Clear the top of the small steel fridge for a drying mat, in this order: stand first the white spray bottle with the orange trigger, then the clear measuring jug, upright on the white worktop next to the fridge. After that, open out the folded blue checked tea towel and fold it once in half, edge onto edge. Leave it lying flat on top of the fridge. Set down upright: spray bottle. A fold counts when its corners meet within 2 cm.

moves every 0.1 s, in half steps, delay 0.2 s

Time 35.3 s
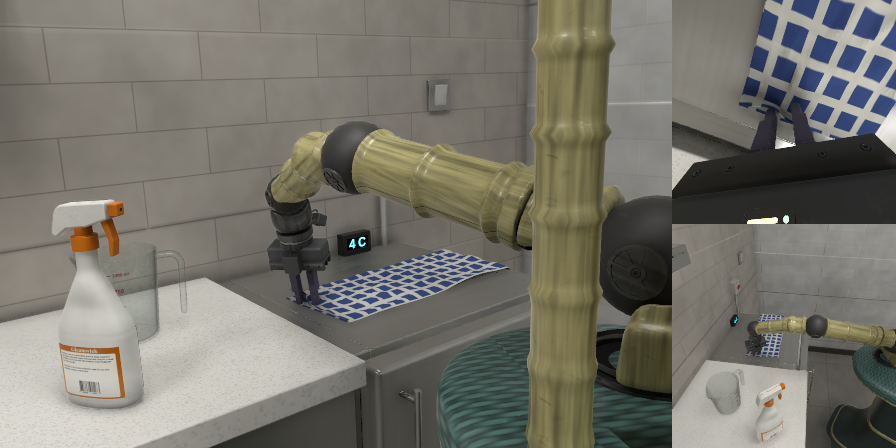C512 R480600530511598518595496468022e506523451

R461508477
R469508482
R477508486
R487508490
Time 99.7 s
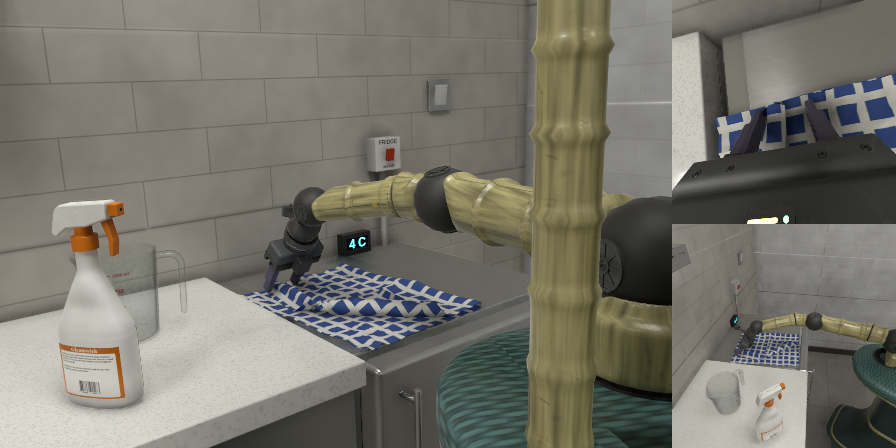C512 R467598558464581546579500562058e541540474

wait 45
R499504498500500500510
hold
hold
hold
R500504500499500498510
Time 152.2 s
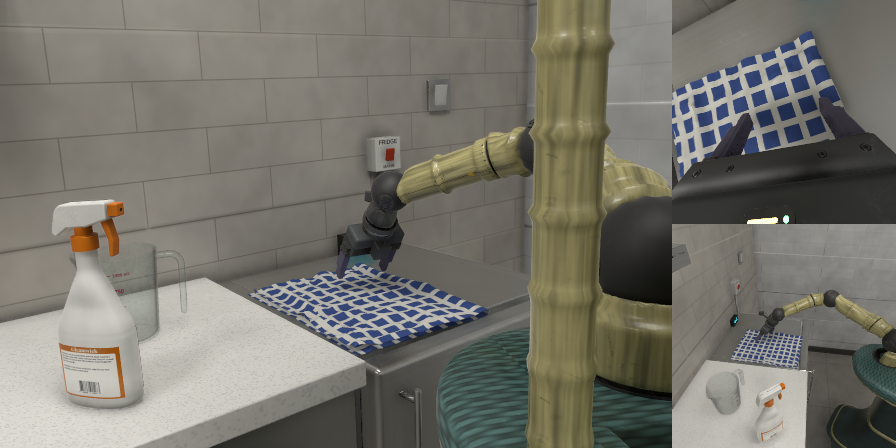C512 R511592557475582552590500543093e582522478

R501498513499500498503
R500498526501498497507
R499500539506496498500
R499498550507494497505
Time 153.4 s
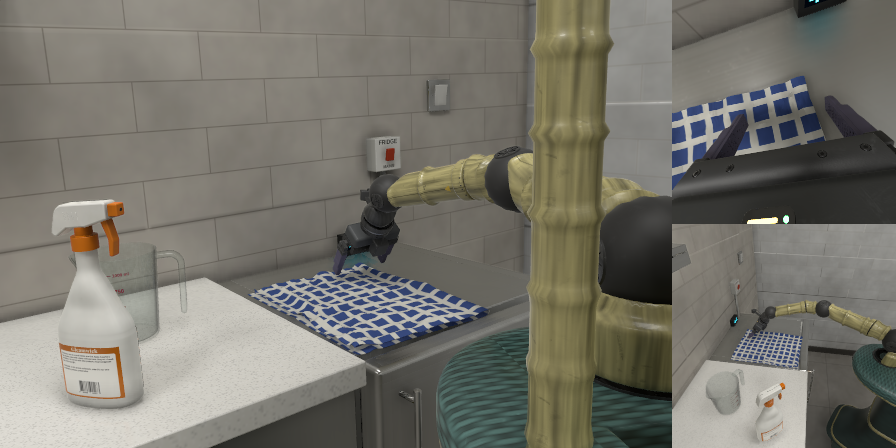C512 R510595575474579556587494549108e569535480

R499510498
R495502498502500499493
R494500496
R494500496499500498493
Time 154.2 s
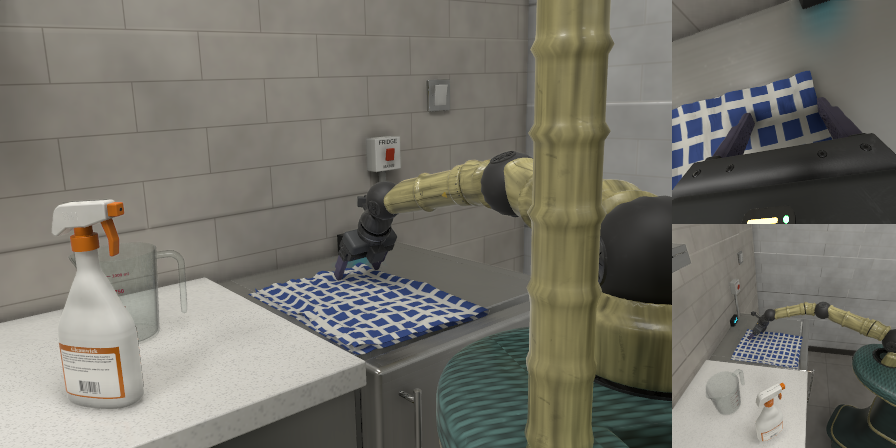C512 R508598574475579556587493549083e568536479

R494500496
R494502496500500500495
R494502496
R494500496
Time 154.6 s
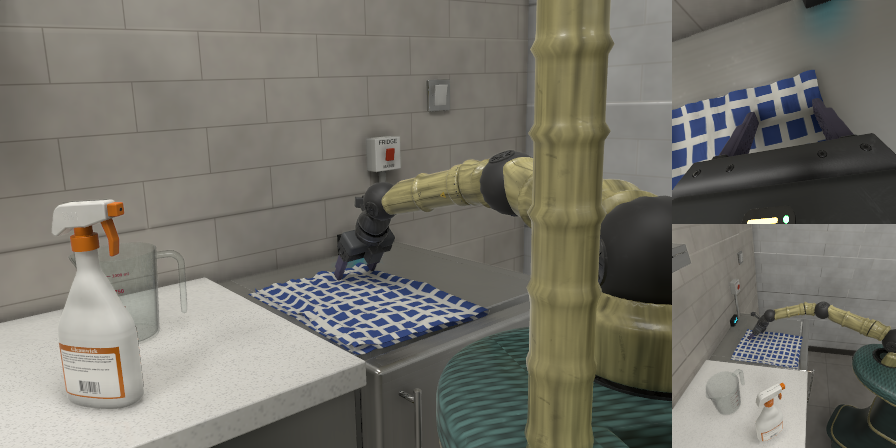C512 R507598574475579556587493549072e568536479

hold
hold
hold
R500490500500500500503
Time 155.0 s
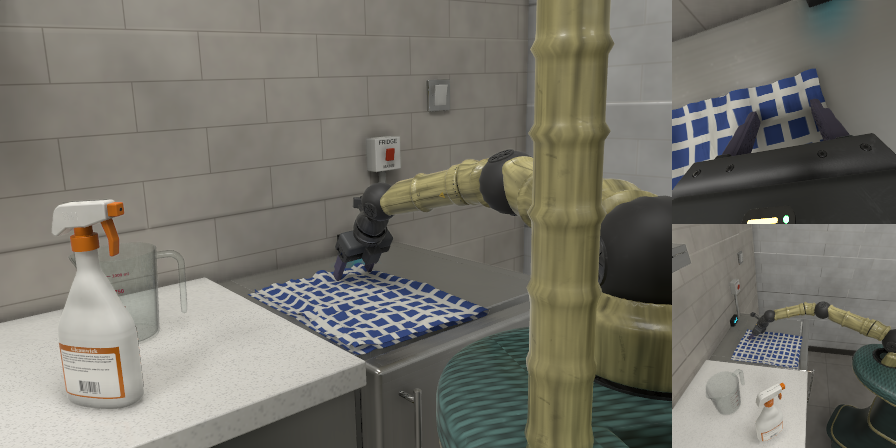C512 R507598573475579556587493549072e568536479

R501480497499500503514
R494472485498500505500
R486474471498500505512
R480484461496500506500
R476494451496500506506
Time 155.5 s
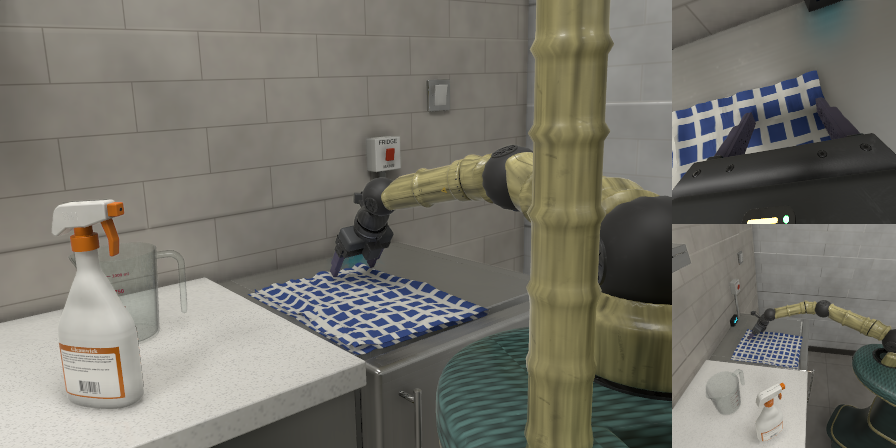C512 R506594571473579555587496549096e571531479

R478504451
R482514456499500503500
R485520469
R491522484
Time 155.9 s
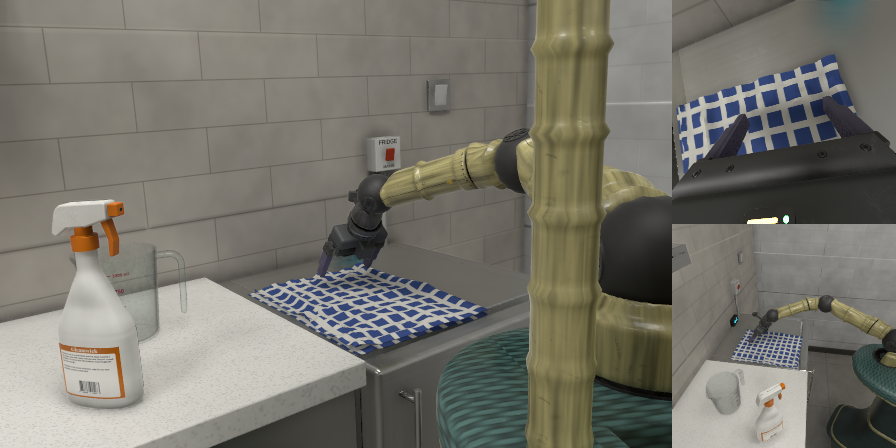C512 R501593561470579554587499548104e574526479

R497520493
R499518498
R502510510
R504504520
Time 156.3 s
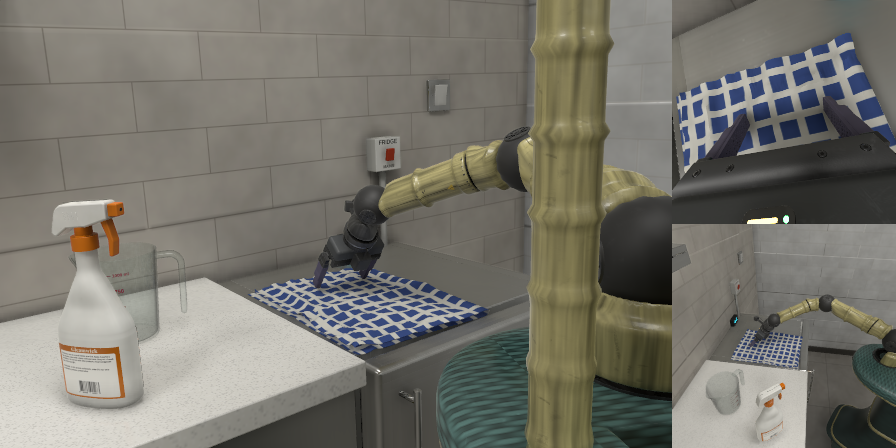C512 R499598558470579554587500548104e574528479

R505502528500498500500
R505502533
R505502535500498500500
R505502535
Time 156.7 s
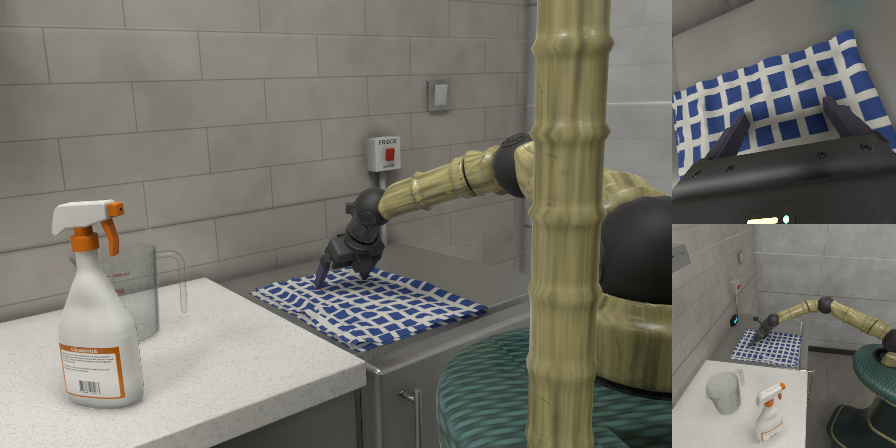C512 R500598562470579554587500549104e572531479

R505502533500498500500
R505502533
R505502533
R504500526500498500500
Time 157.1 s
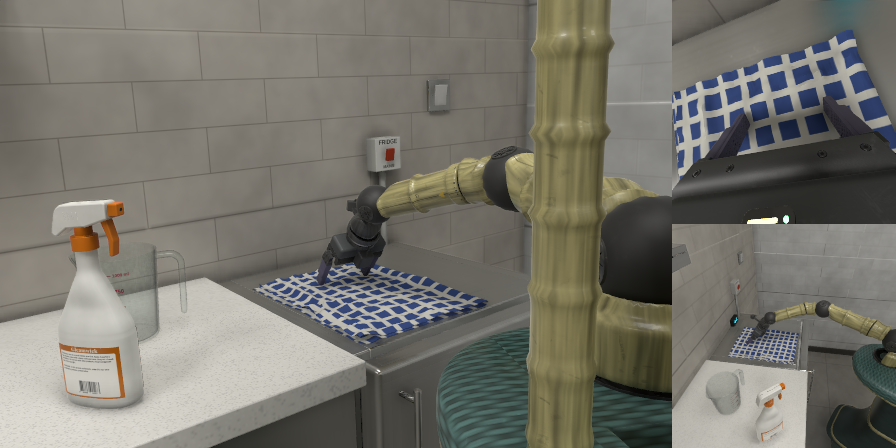C512 R501598569469579553586500550104e567536479

R503494514
R502486504
R500476500
R501472497
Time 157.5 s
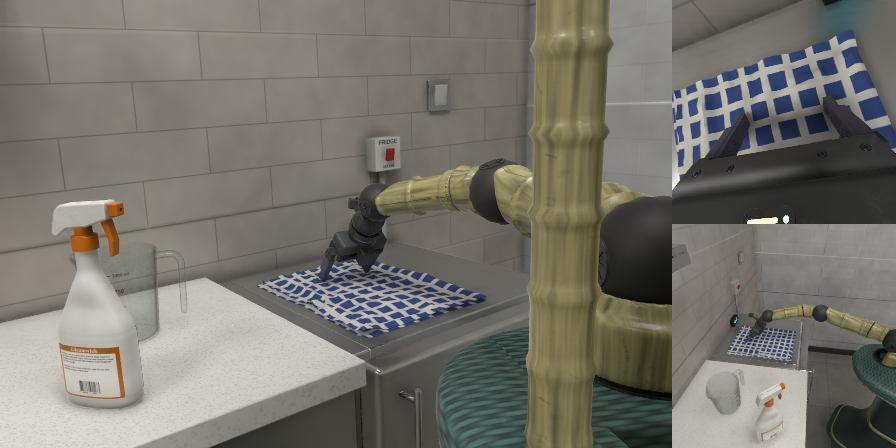C512 R502598574469579553586500551104e564538479

R507466491
R511458485498500501500
R514454481497500499500
R513456480
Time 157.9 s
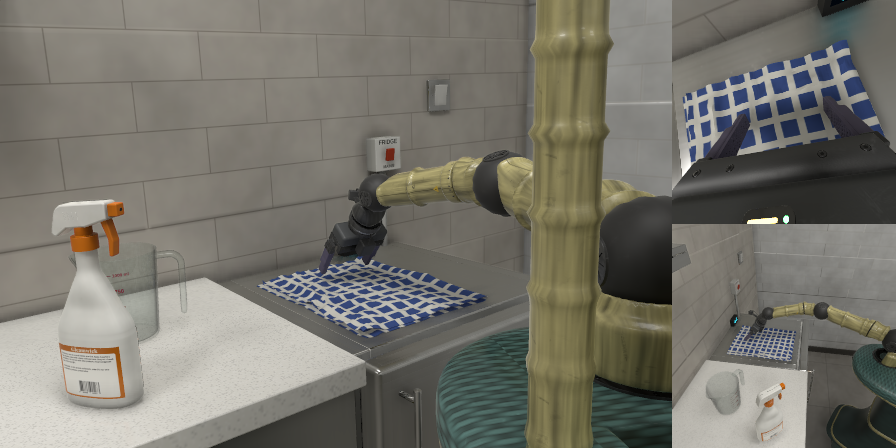C512 R503591573469579553586500551104e568532479

R512464482
R510474487
R504486494
R499496498497500499500
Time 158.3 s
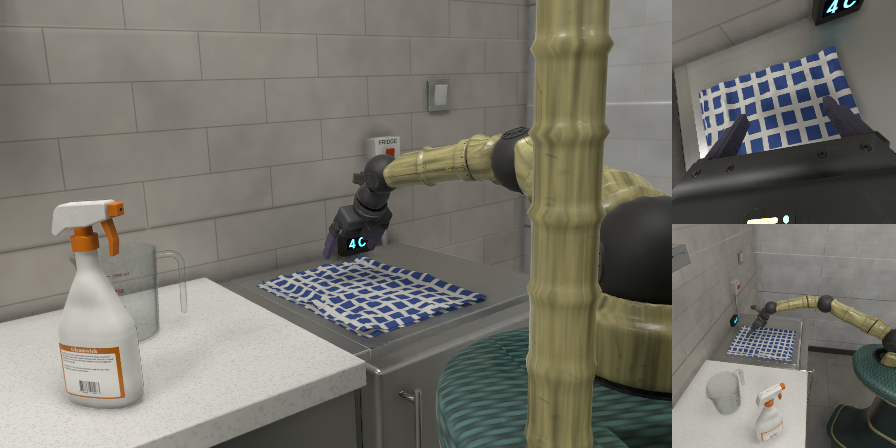C512 R505583569469579552586500551104e574525479

hold
hold
R503504490498506501500
R506510483496512500503
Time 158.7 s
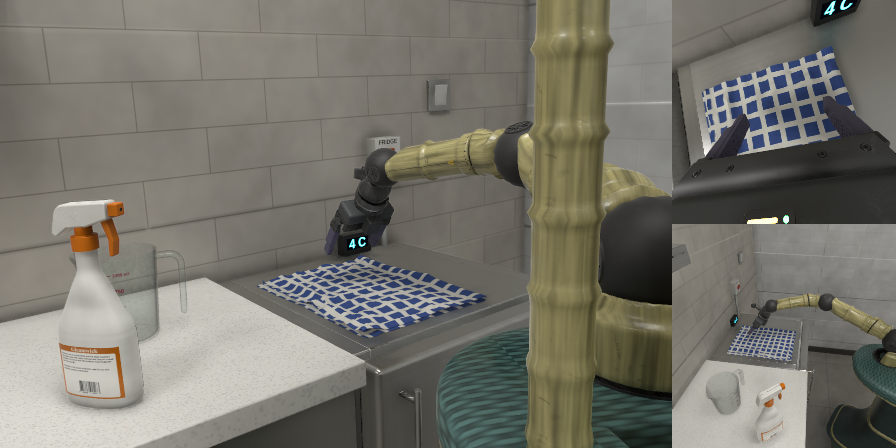C512 R506582568470580552586500551104e573525479

R510518470490520497500
R514526460487528494500
R515530453487532494500
R516530450485534495503
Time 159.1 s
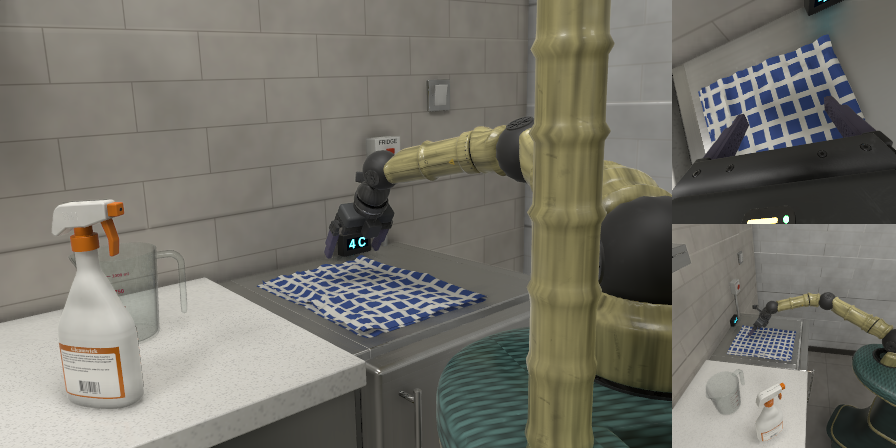C512 R507585563477583551591501540107e574521478

R517532452485532495500e494496500
R514532455487530494500
R512532465490522497500
R507530475493514499500
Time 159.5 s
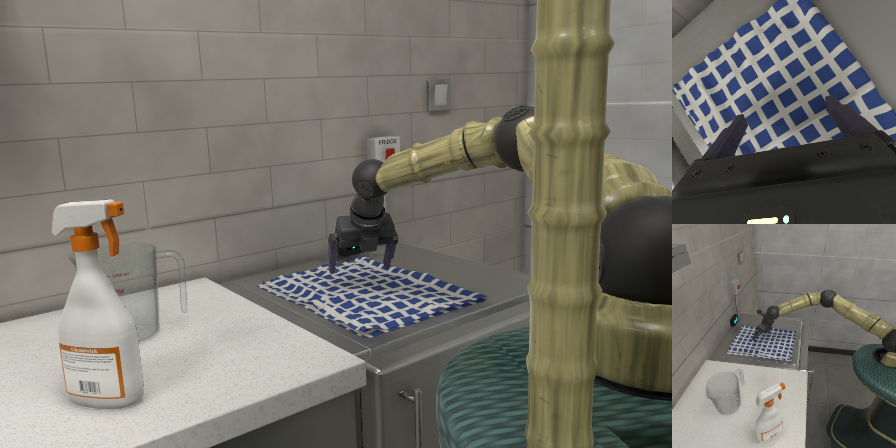C512 R511592553492589546599500517110e573519478

R506528489496508500500
R501522497
R498512501500496500500
R498504501500490500500
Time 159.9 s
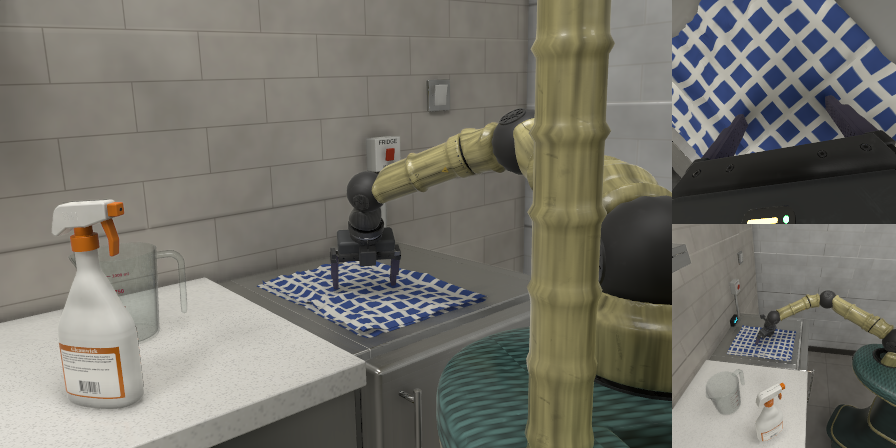C512 R512598549497591542600500507110e572521478

R499502503500486500500
R500502504500484500500
R500502504498484501500
R498502505498484501500
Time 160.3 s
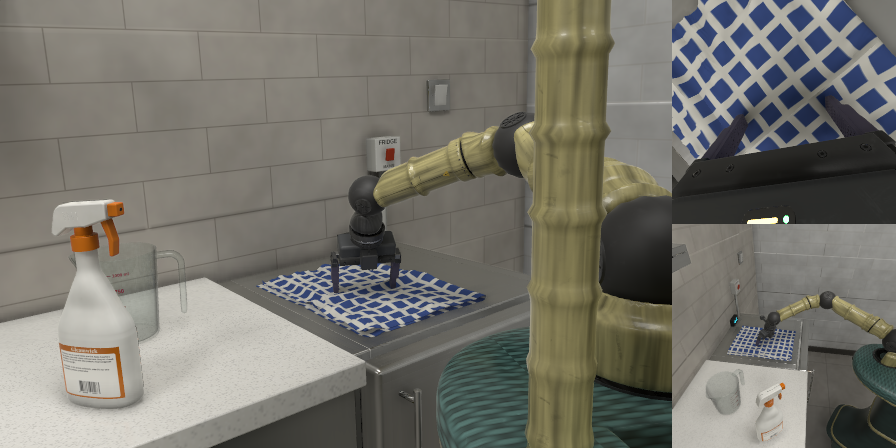C512 R512599549494590542599499514110e574522478

R498502505500484500500
R498502505501484502500
R500502504501484502500
R500502504500482500500
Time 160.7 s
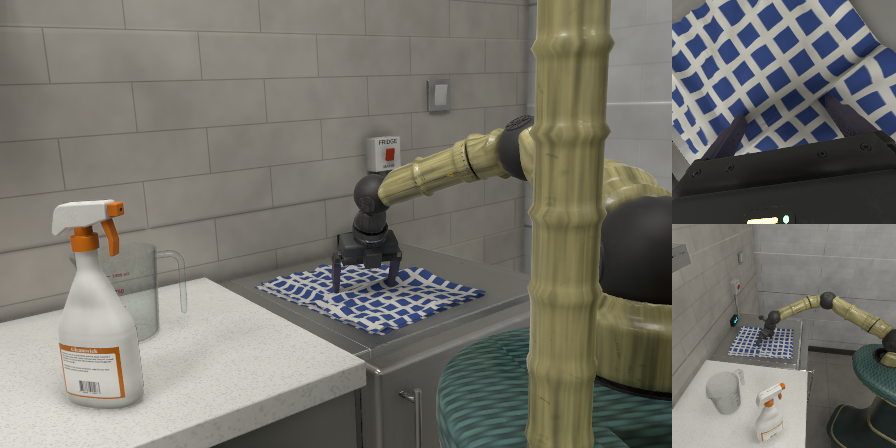C512 R512599550490591541597500526110e575523478

R498502505500482500500
R497502503500484500500
R499502503500484500500
R500502504500484500500
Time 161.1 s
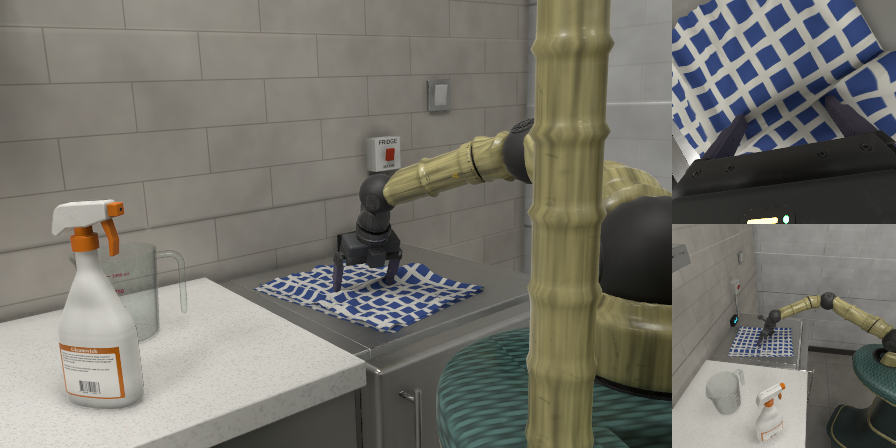C512 R511599551485591540593500537110e577525478

R500502504500484500500
R500502504500484500500
R500502504500482500500
R500502504498484501500
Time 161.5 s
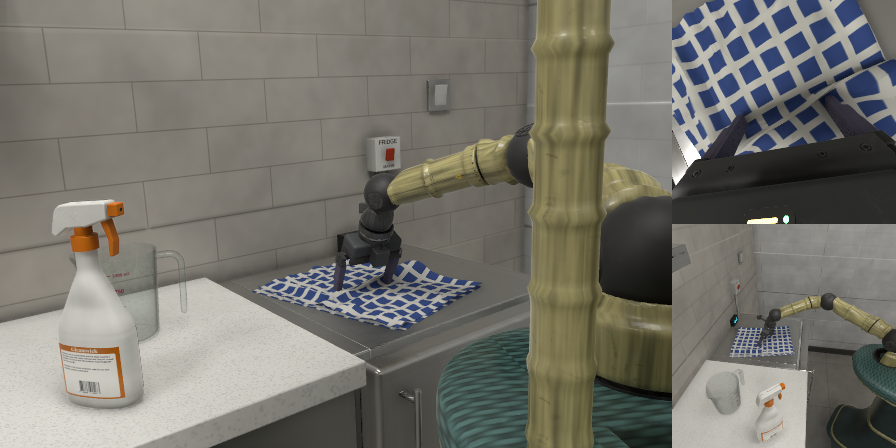C512 R511599552480591538588500548110e579526479

R499502503500486500500
R499502503500488500500
hold
hold
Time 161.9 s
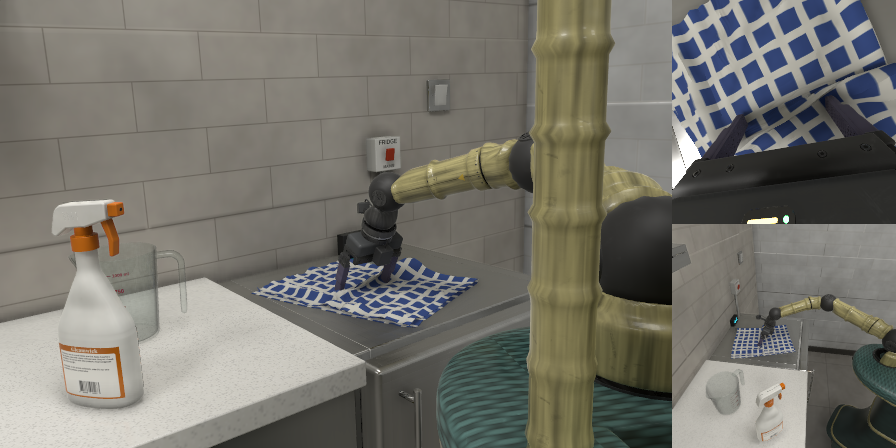C512 R511599553476591535582500557110e579528479

hold
R501502497500502500500
R503502497500508500500
R503502497500512500500
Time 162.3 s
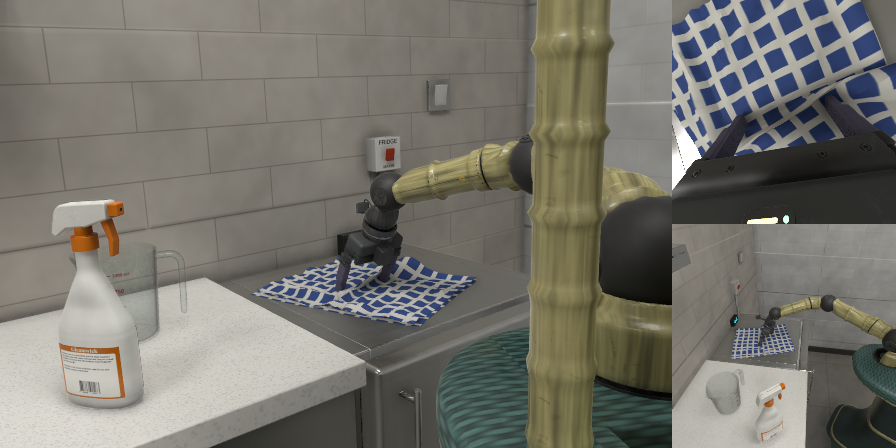C512 R511599553476591535582500558110e580528479

R504502494500512500500
R504502494498512501500
R504502494498514501500
R504502494500514500500
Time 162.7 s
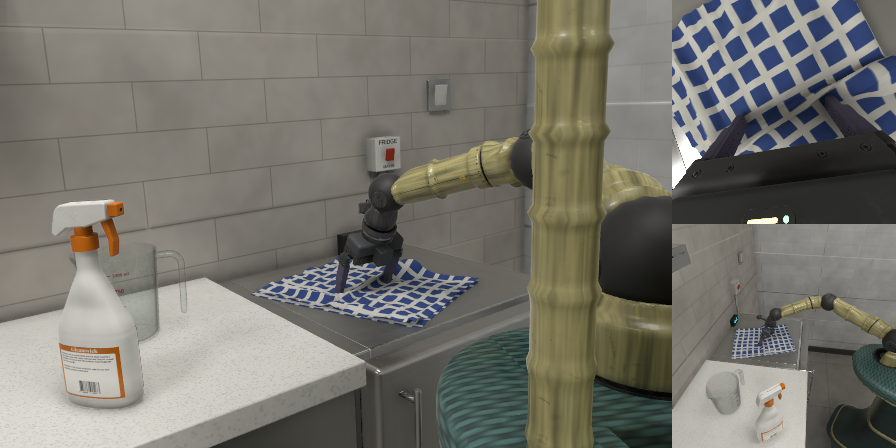C512 R512599552479591537586500550110e580526479

R504502494500514500500
R504502494498514501500
R502502495498514501500
R501502493500514500500
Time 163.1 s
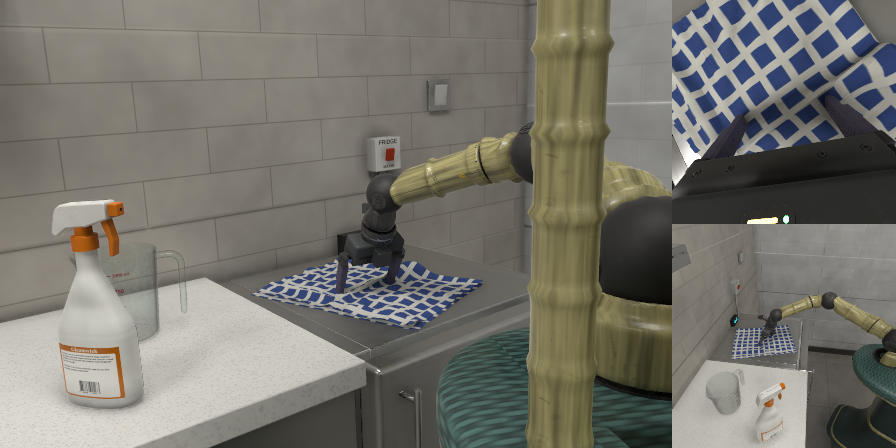C512 R513599551483591539591500541110e579524478

R503502492500514500500
R503502492498514501500
R504502494498514501500
R502502495500512500500
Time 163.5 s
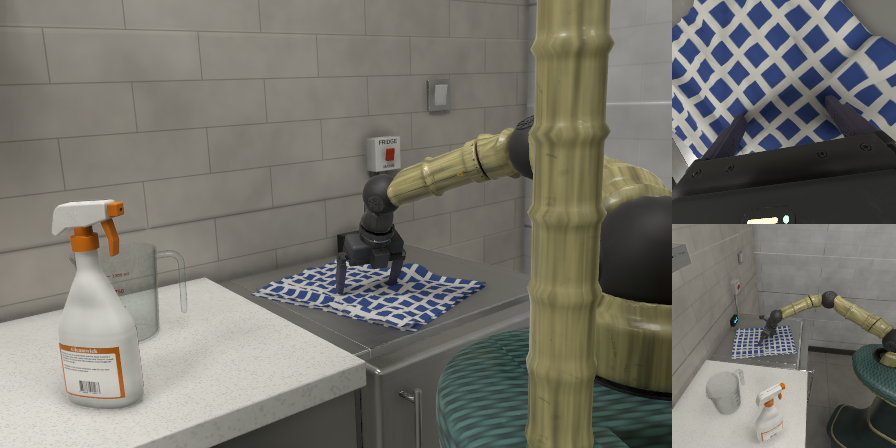C512 R513599549487591540595500531110e578522478

R502502495500510500500
R500502496
hold
hold
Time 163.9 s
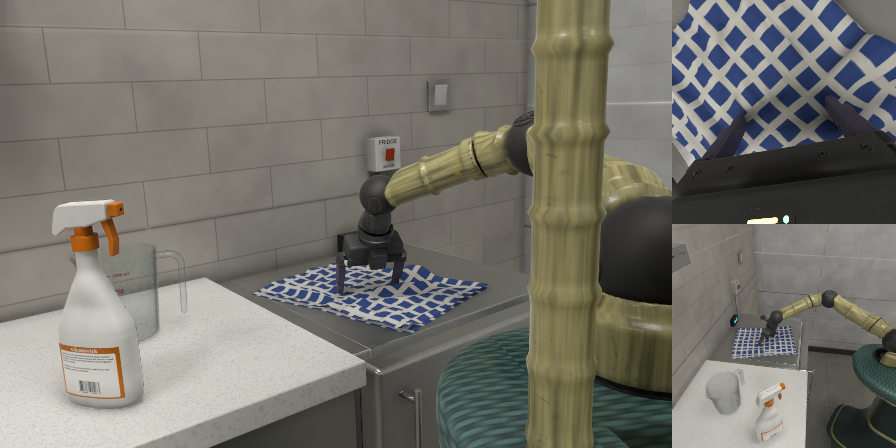C512 R514599548490590541597500525110e578521478

hold
R500490500
R496478502
R486468508503498501500
R470466516505496502500
R455470527508494503500
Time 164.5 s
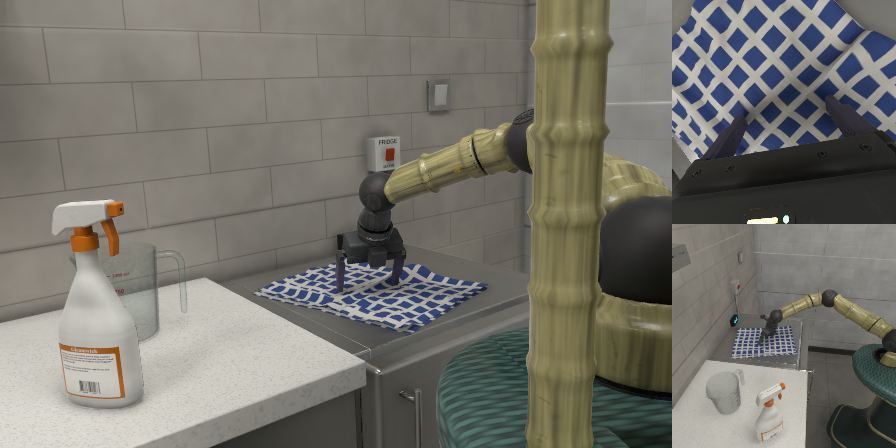C512 R513596549490590541597500525110e577519477

R444476533510492503500
R438486534512490504500
R436496534512490504500
R438506534512492504500
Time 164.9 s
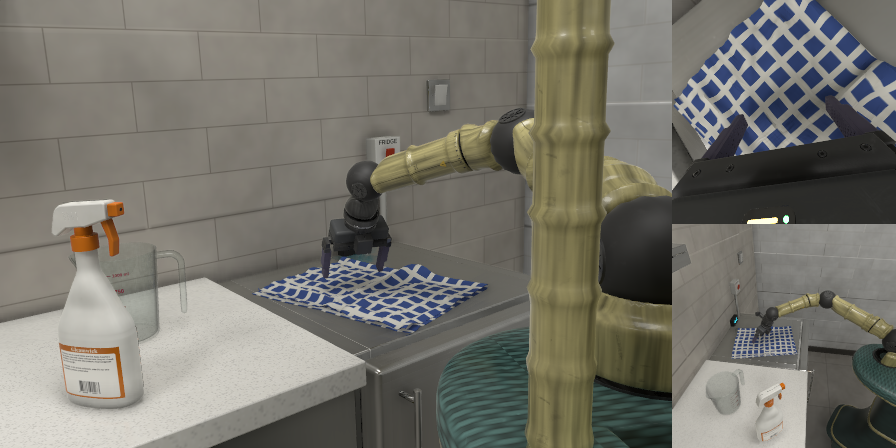C512 R503590555485588546595500530110e567521478

R438512534510492504500
R445516529510492504500
R453518523510492503500
R470520516
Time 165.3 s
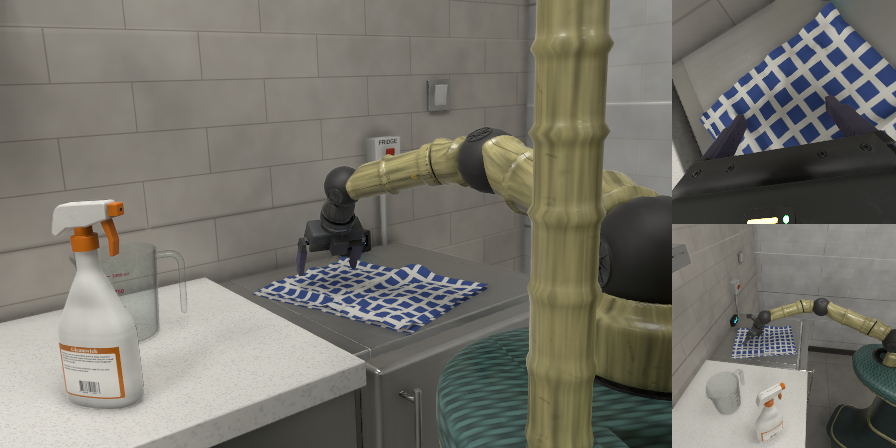C512 R489592562480583551593500536110e554530477

R486522508503498501500
R496522502
R500518500
R495512498500498500500
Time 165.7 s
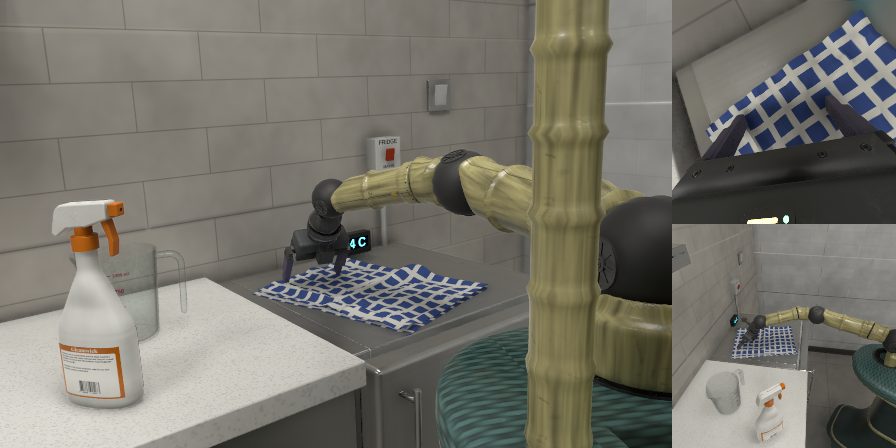C512 R484597565477581554592500539110e549535476

R488504496500494500500
R484502493500492500500
R482502492501490502500
R480502493500488500500
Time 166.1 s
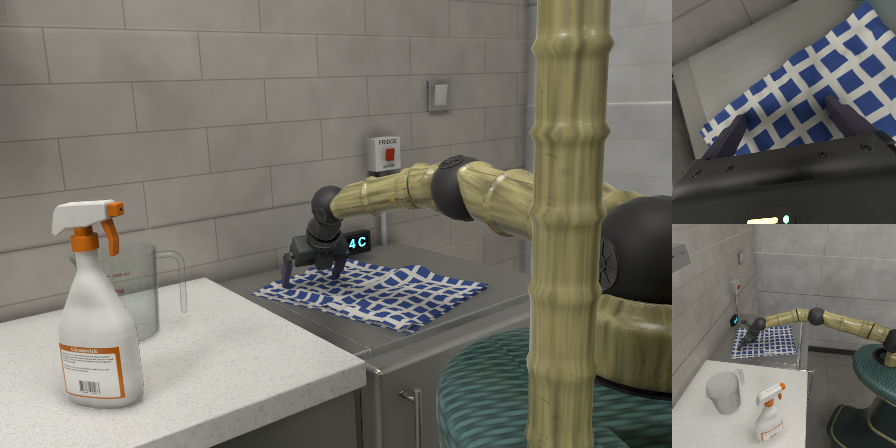C512 R482598565476581553591500542110e548537476

R482502492500490500500
R482502492498490501500
R482502492498490501500
R484502492500490500500
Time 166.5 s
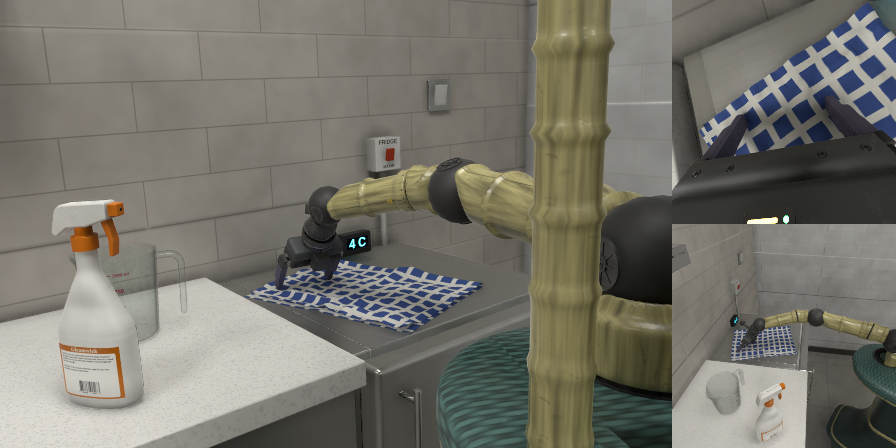C512 R478598563471581552587500549110e547538476

R485502491500492500500
R491502495
hold
hold
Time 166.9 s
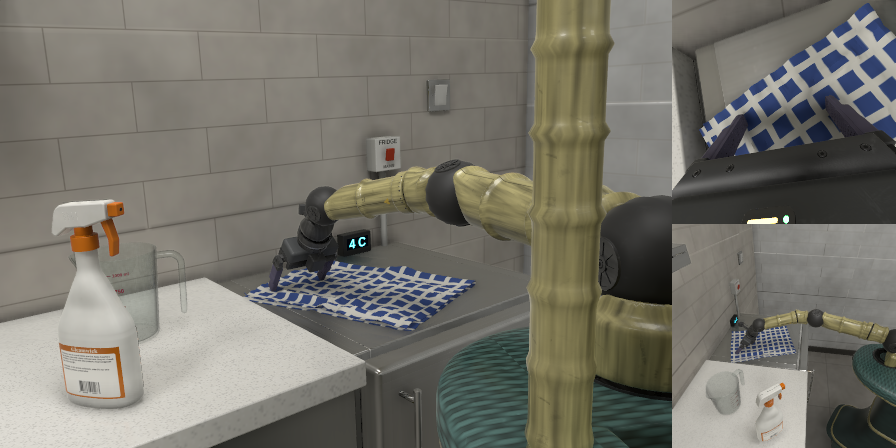C512 R475598562468581550584500554110e546538476

hold
R499502498498498501500
R497502497
R494502496500498500500
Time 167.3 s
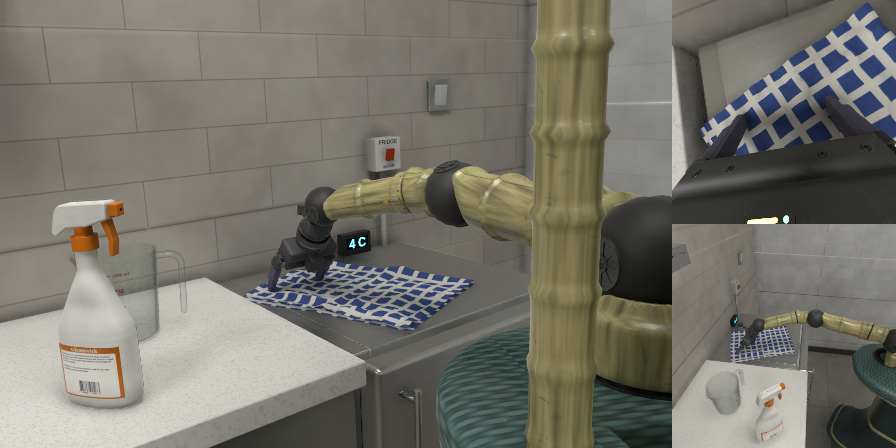C512 R475598562468581549584500555110e546538476

R494500496500496500500
R497492497
R499482498
R496470495499500503500
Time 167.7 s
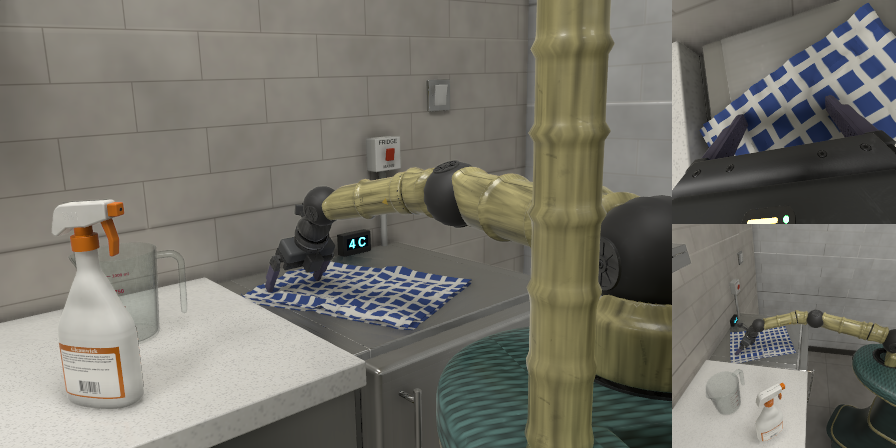C512 R474598561467581549583500556110e546538476

R489464489499500507500
R477460479497500514500
R464458469493498520500
R455462464493498520500
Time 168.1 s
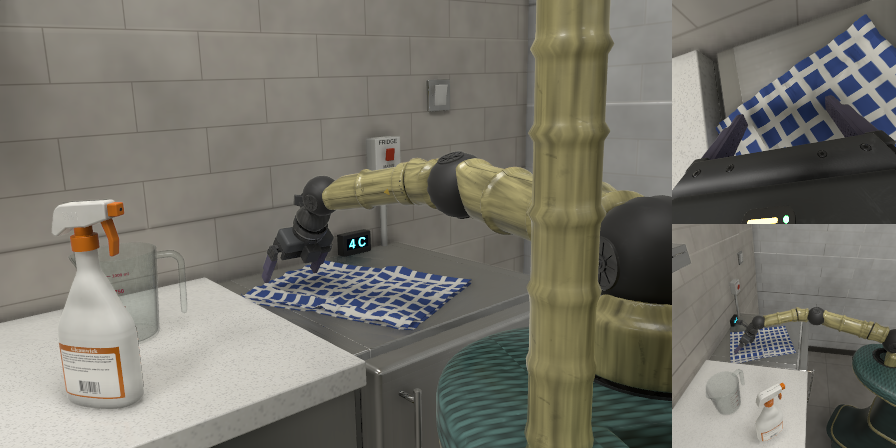C512 R471591558462579548583505556110e548534476

R449470465492500518500
R443484467493500516500
R440494468494500513500
R439500467496500512500
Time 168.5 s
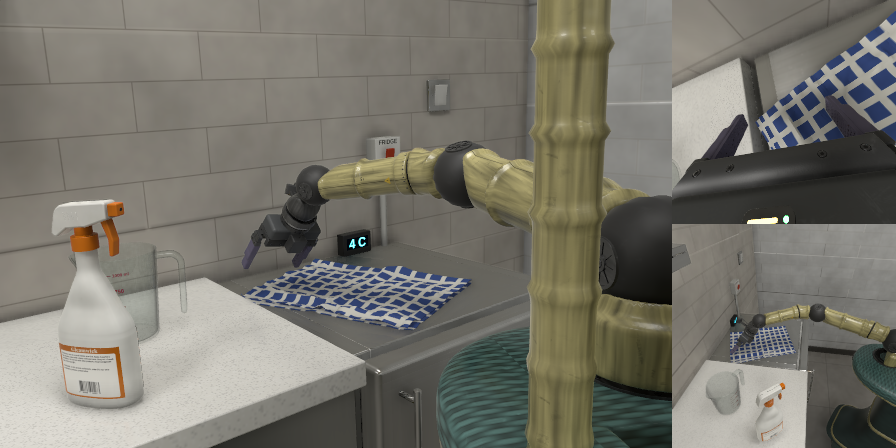C512 R460584551452576543581520556110e548531476

R440500468496500512500
R440500468496500510500
R443502471496500510500
R453508476497500508500
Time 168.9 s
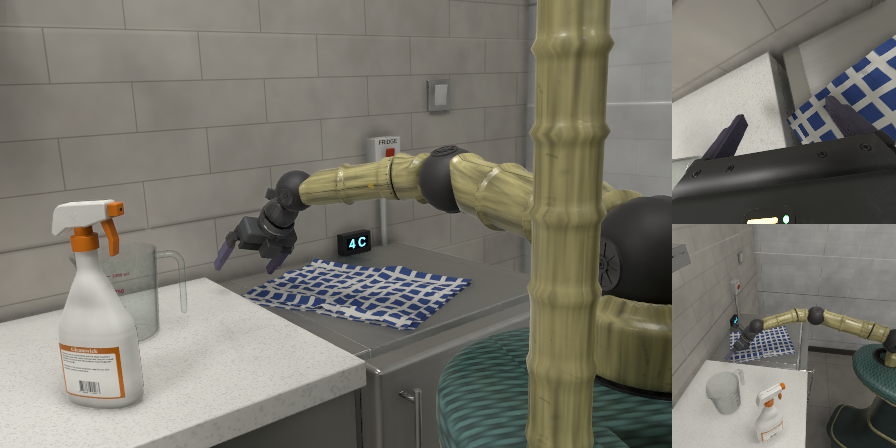C512 R447585544445573541579528555110e541533474

R467516483
R480522493499500503500
R490522496
R497512499
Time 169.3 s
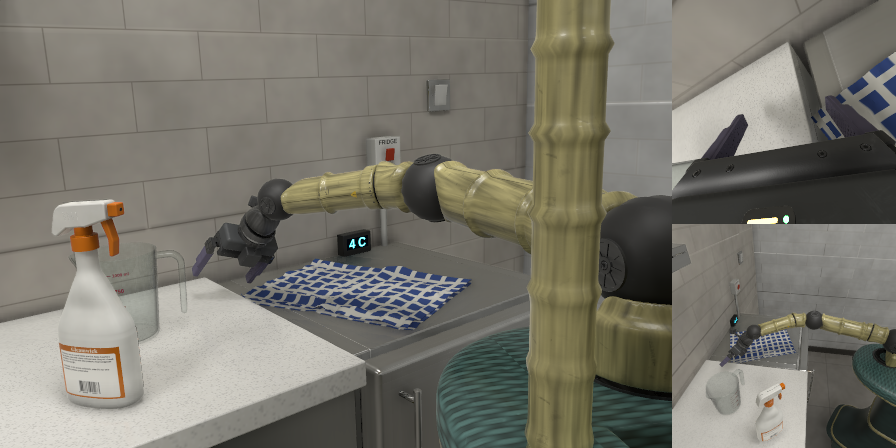C512 R439588540442572539577533554110e536536472

hold
hold
R500506500
R497512499
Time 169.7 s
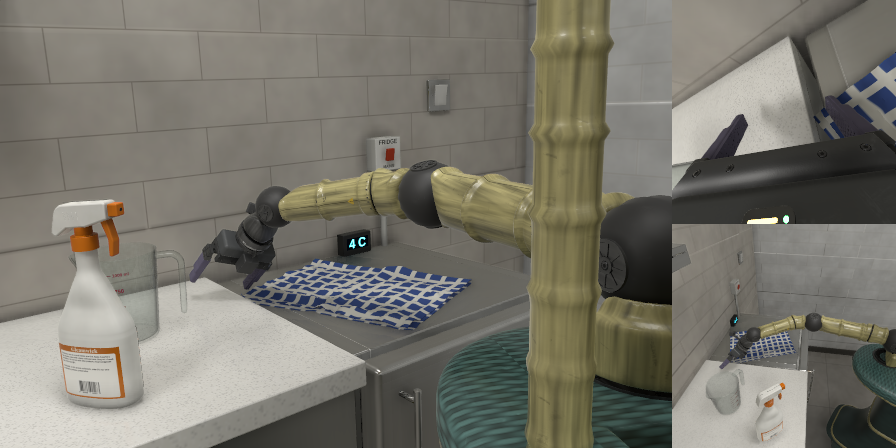C512 R438590540442571539577533554110e535537472

R495514498
R494510496
R493506494
R493504494
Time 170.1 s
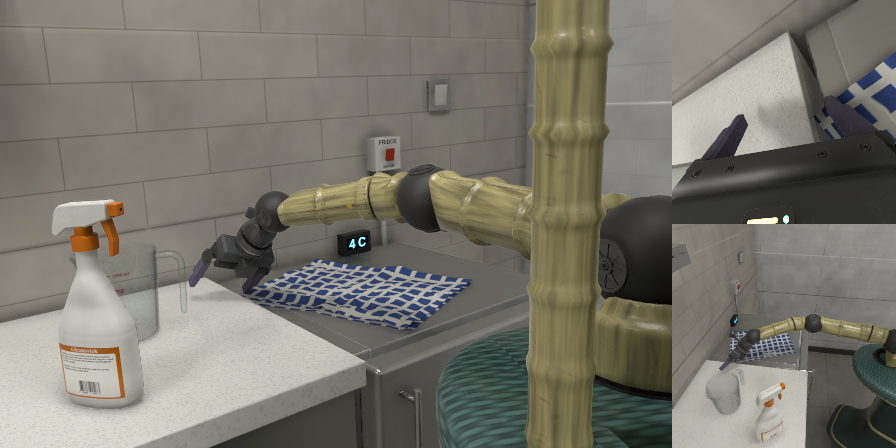C512 R437592540442571539577533554110e534539472

R493504494
R494504496
R494504496
R494508496
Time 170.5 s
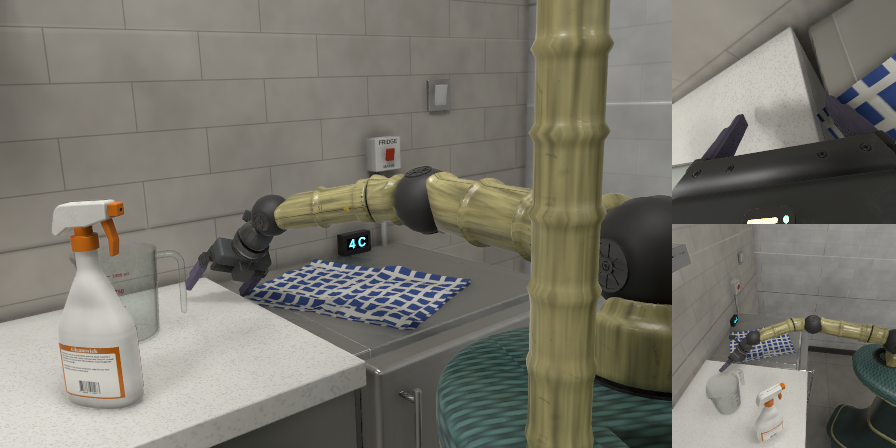C512 R436593539442571539577533554110e533540471

R497510497500500500500
R497512497
hold
hold
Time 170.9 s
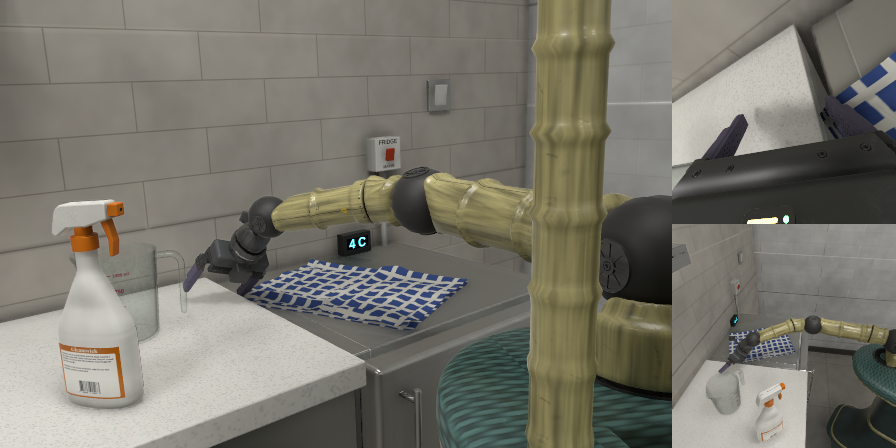C512 R435594538442571540577532555109e532540471

hold
hold
R503496503
R503488501
R504482500
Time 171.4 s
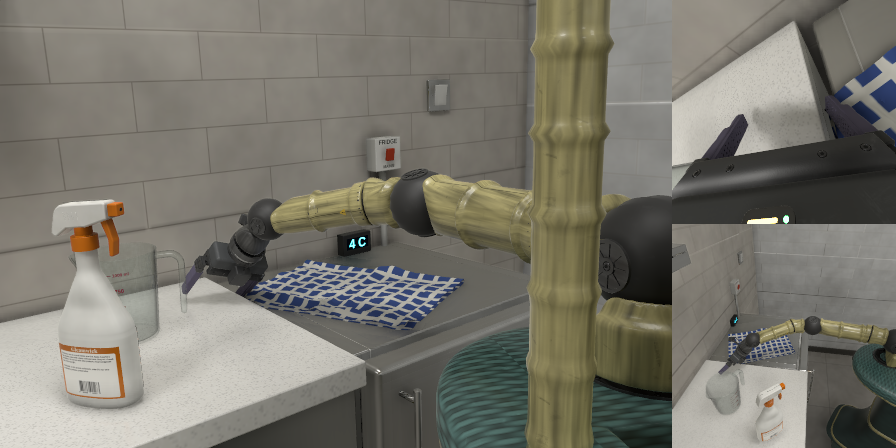C512 R434594538442571540577533555109e532540471

R506480498
R510476498
R514474497
R514474498
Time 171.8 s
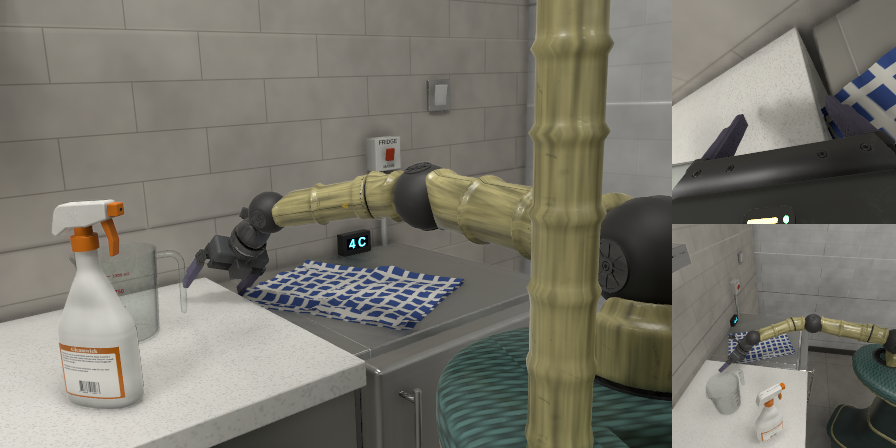C512 R436590537442571540577533554110e534537471

R512478497
R507488497
hold
hold
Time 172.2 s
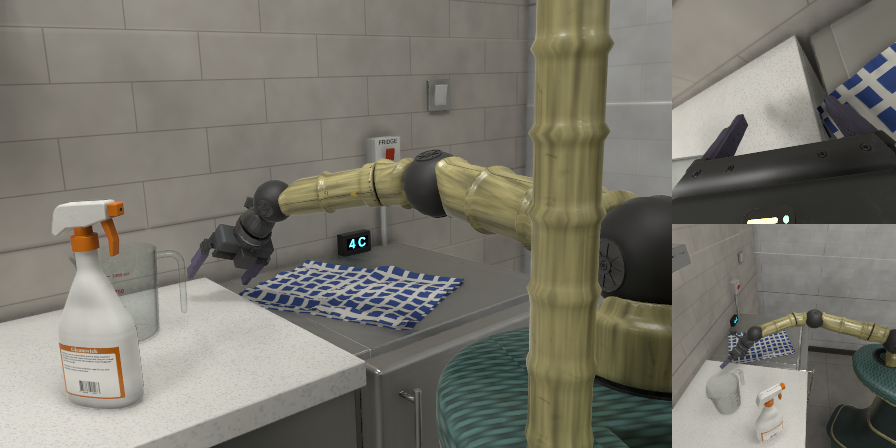C512 R438586537442571540577532554110e537534473

hold
hold
R500510504
R501520508
R501526508
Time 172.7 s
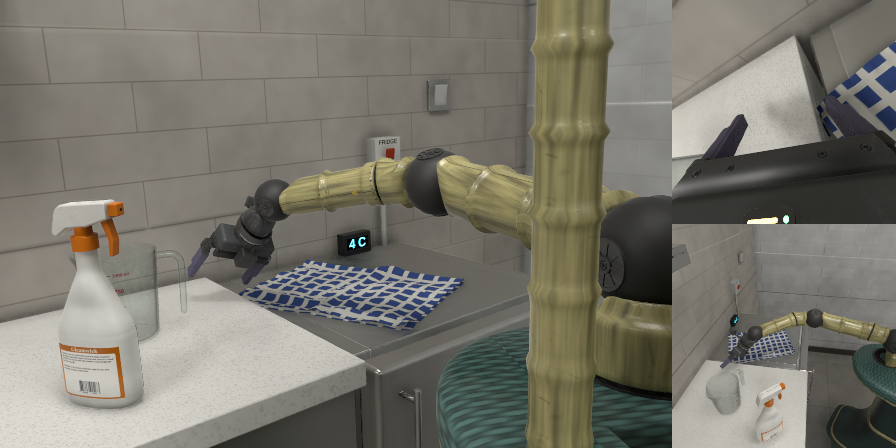C512 R438587537442571540577533554110e538534473

R502526506
R502522504
R501518502
R503510503
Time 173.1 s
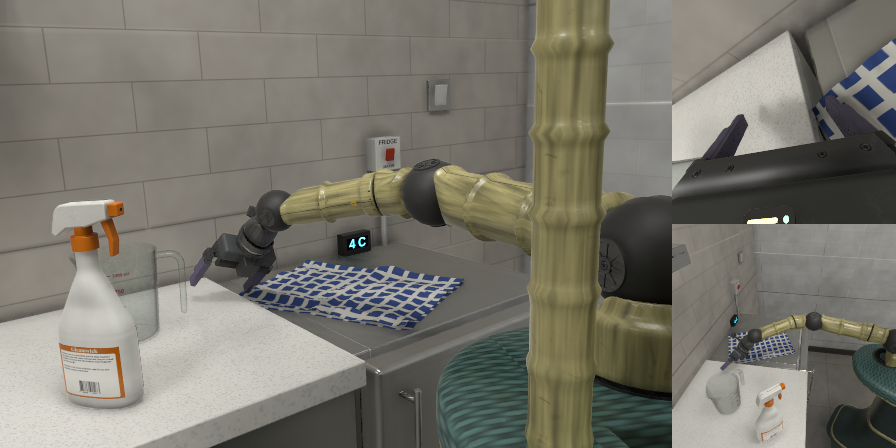C512 R439592539442571540577533554110e537538473

R507502506
R510502509
R513502510
R512502508
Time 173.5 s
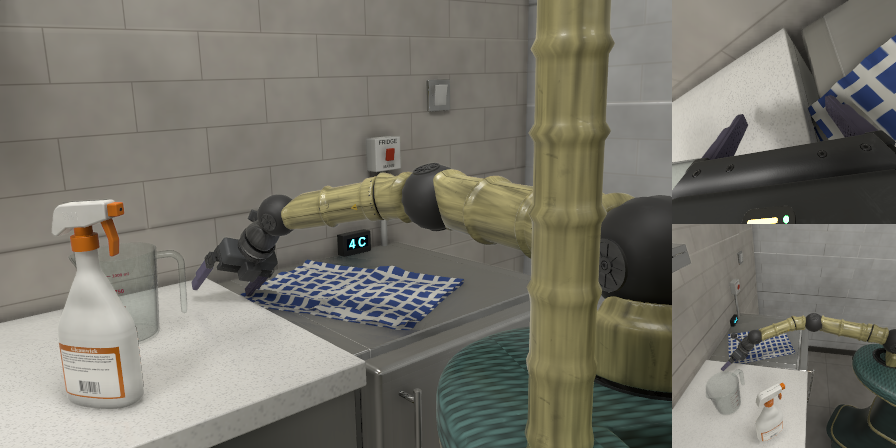C512 R440593540442571540577532554109e537539473

R509500507
R504494505
R501486502
R498478496
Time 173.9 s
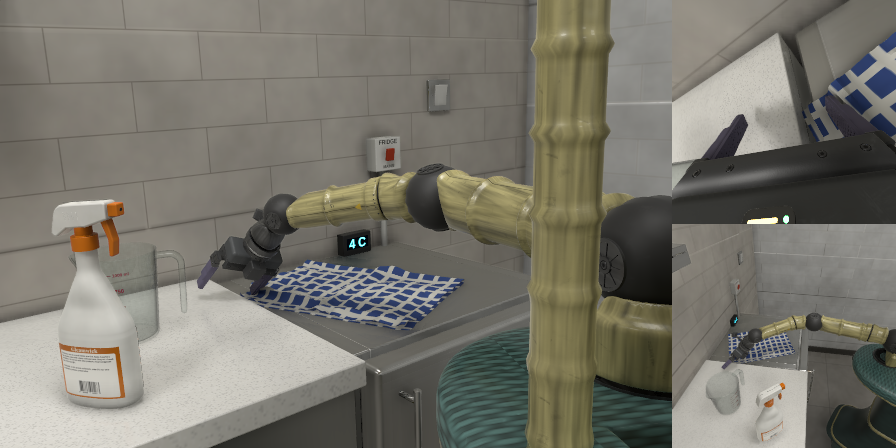C512 R442593542442571540577532554110e538539473

R498476494
R495480493
R493484494
R496488495
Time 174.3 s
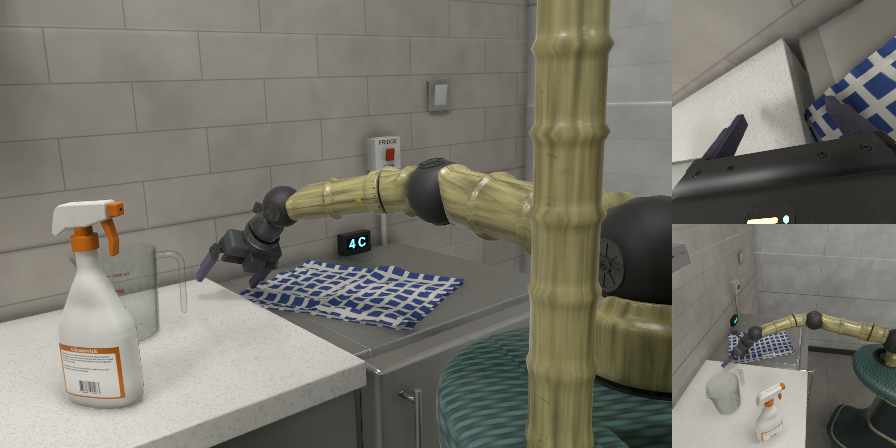C512 R441589541442571540577532554110e538536473

hold
hold
hold
R508502510501498497500
R519502520503498497493
